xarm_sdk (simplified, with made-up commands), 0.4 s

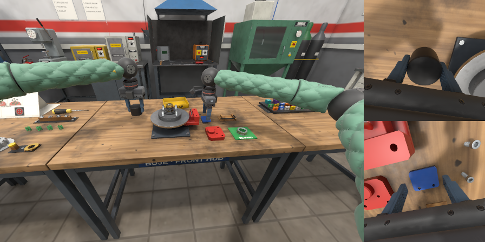R 798 -215 43, 0 0 -100, 100 -1 0, 72. L 805 168 90, 0 -1 -100, -14 -99 1, 57. Base. Head -6 31. Camera 153 -9 410, 85 -9 -53, -10 -99 0
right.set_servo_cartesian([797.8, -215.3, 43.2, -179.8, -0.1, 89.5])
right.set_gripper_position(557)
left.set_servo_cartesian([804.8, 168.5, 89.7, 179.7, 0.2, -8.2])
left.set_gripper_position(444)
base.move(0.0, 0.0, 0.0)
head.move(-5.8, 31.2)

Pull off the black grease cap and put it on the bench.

right.set_servo_cartesian([797.9, -215.2, 42.9, -179.8, -0.2, 89.5])
left.set_servo_cartesian([807.0, 177.1, 32.1, 179.7, 0.1, -8.2])
left.set_gripper_position(368)
